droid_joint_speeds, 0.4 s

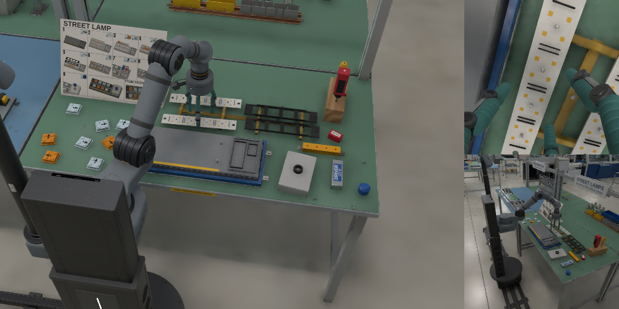R joints 19 -1 39 90 -16 60 -7, 597 -180 49, -1 0 -100, 46 89 0, 84. Torso joints 687. Base. Camera -782 -449 1453, 65 6 -76, 14 -99 3

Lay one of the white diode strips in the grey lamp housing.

[-0.01, 0.00, 0.06, 0.05, 0.08, -0.15, 0.03, 0.35, 0.000, 0.000, 0.000, 0.000]
